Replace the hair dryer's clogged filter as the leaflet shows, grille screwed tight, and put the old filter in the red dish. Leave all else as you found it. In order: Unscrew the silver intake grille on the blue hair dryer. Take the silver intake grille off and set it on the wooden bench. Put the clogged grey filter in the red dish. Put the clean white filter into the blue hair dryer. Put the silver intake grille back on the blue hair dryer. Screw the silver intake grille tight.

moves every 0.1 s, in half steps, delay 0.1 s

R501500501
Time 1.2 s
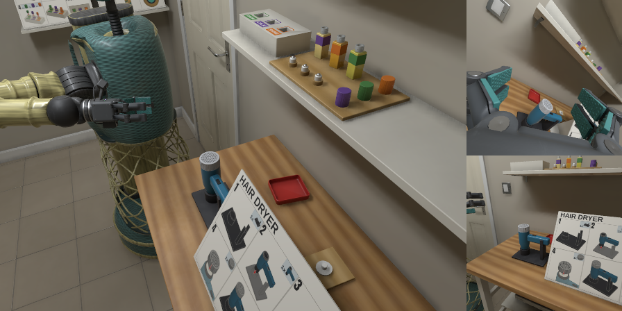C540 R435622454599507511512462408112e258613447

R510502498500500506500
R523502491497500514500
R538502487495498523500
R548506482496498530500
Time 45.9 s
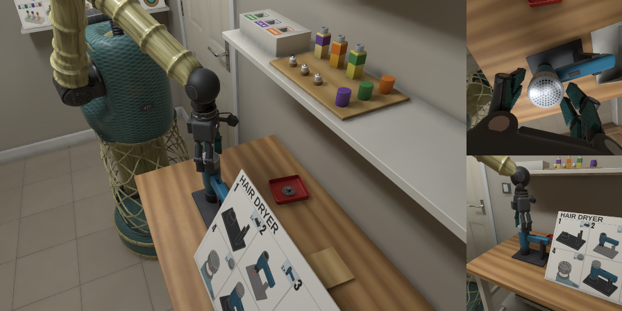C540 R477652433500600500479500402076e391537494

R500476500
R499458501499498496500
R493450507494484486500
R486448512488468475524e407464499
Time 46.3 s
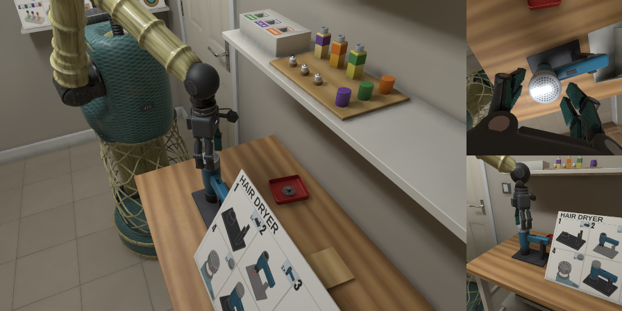C540 R477647432501600499479499402076e389536495

R475448517480458464500e370458499
R466450523475458459500e356462505
R468456527477466466500
R476470522483476475500
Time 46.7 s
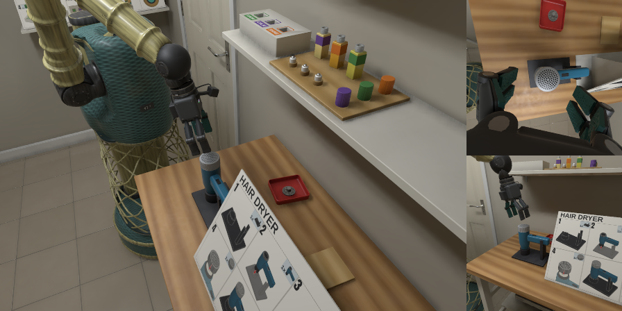C540 R472636436527596489505487401100e364527496

R490486510
R497496503497498497500
hold
hold
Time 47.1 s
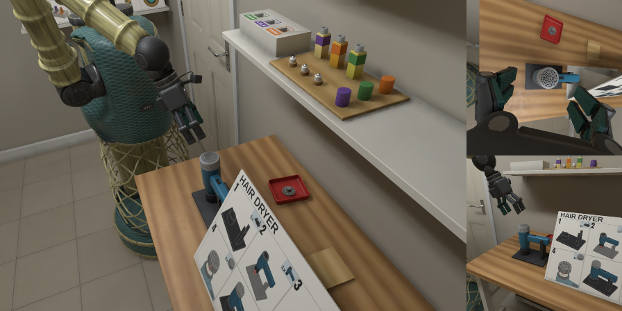C540 R469632439539591484514477404100e352525498

hold
hold
hold
R501500501
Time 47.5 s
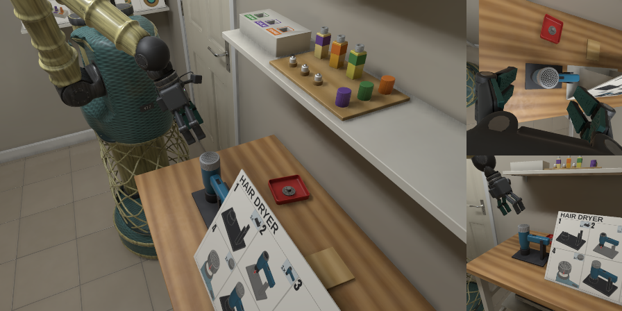C540 R469632439538591484514477404100e352525498

hold
hold
hold
hold
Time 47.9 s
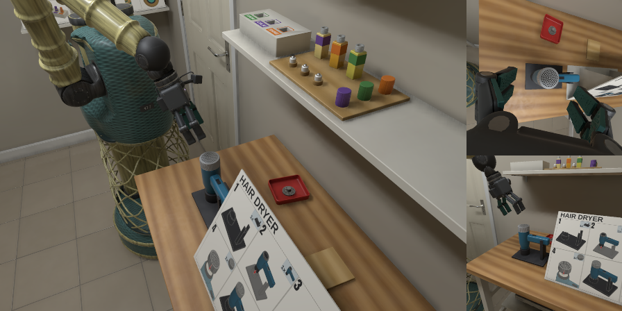C540 R469632439538591484514477404100e352525498

hold
hold
hold
hold
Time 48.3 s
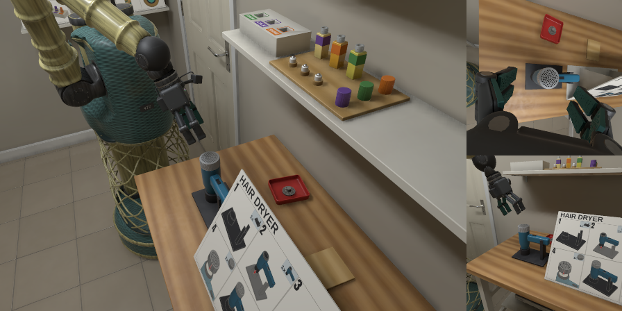C540 R469632439538591484514477404100e352525498

done
